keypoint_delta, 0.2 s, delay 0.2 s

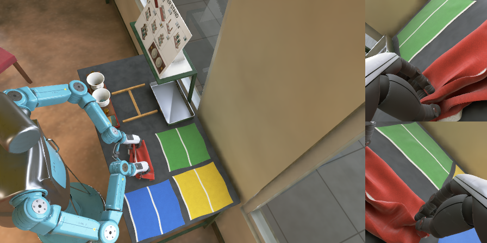R -67 1452 518, 1 100 0, 92 -1 39, 0, tips 13 43 124, 21 51 125, 4 54 124. L -119 1483 675, 2 100 1, -92 2 -39, 17, tips 14 -31 124, 21 -63 125, 4 -63 125. Base. Camera 1500, 9 86 50, 99 -10 0

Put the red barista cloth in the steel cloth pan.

R500500500t506531484i498479490m501493496 L505502503494499498486502495t502499500i500500500m500500500 B500500500
